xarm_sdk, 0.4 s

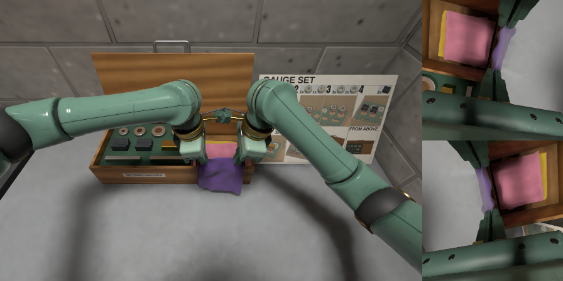R 437 -73 154, 3 20 -98, 100 -1 3, 3. L 439 20 152, 5 -20 -98, -100 0 -5, 3. Base. Head 0 50. Camera 126 0 603, 64 0 -77, 0 -100 0
right.set_servo_cartesian([437.5, -72.9, 153.7, 178.2, -11.8, 89.8])
right.set_gripper_position(22)
left.set_servo_cartesian([439.5, 20.4, 152.3, -177.0, -11.6, -90.8])
left.set_gripper_position(21)
base.move(0.0, 0.0, 0.0)
head.move(-0.1, 50.0)

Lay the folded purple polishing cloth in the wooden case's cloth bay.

right.set_servo_cartesian([474.4, -72.8, 140.5, 177.9, -11.8, 89.7])
right.set_gripper_position(44)
left.set_servo_cartesian([477.0, 20.2, 138.8, -176.8, -11.7, -90.7])
left.set_gripper_position(0)
base.move(0.2, -0.2, 0.0)
